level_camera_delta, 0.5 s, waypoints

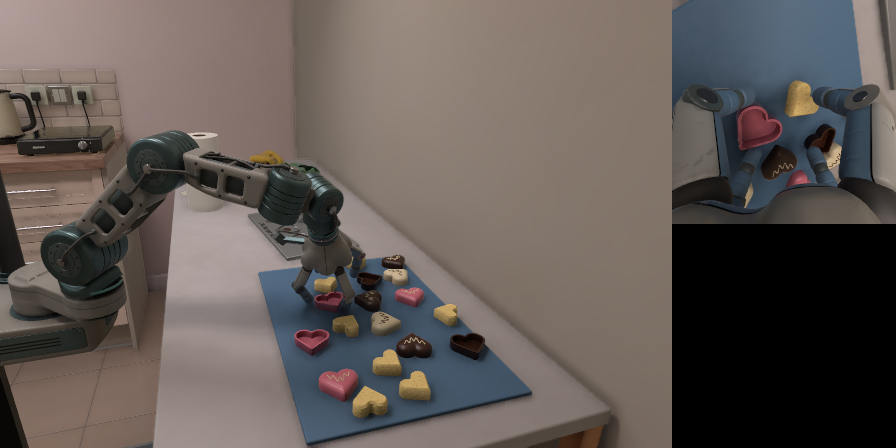R -4 469 865, 10 90 42, 84 -30 44, 97, tips 0 -58 157, 58 0 158, 0 58 157, -58 0 157. Base. Camera 517, 0 35 94, 100 -1 0

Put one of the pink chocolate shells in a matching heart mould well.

R500503501500500500492t500503500i496500500m500496500r504500500 B500500500
